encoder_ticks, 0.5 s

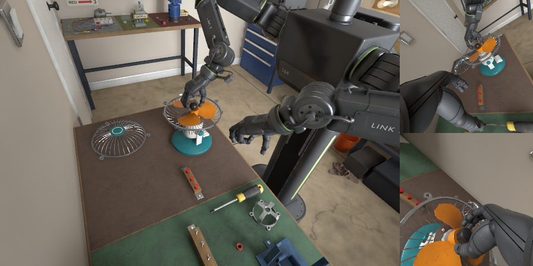R joints 122 38 -136 133 50 -62 111, 447 -142 188, -2 0 -100, 100 -8 -2, 34, tips 12 16 104, 20 63 105, 5 63 105, -8 34 55, -18 33 50. L joints 119 63 -119 126 99 -43 -1, 432 150 258, 0 0 -100, -50 87 0, 66, tips 13 0 105, 20 -78 106, 5 -78 105, -8 -34 56, -18 -33 50. Torso joints 735. Base. Camera 740 428 651, -36 -64 -68, -89 44 6
3434,2483,498,3566,2621,1341,3312,34,12,16,104,20,63,105,5,63,105,-8,34,55,-18,33,50,3401,2765,692,3483,3178,1556,2032,66,13,0,105,20,-78,106,5,-78,105,-8,-34,56,-18,-33,50,735,0,0,2048

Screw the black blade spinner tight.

3342,2699,590,3446,3024,1687,2149,34,12,16,104,20,62,105,5,63,105,-8,34,55,-17,33,50,3401,2764,691,3482,3178,1556,2032,66,13,-1,105,20,-78,106,5,-78,105,-8,-34,56,-18,-33,50,735,0,0,2048
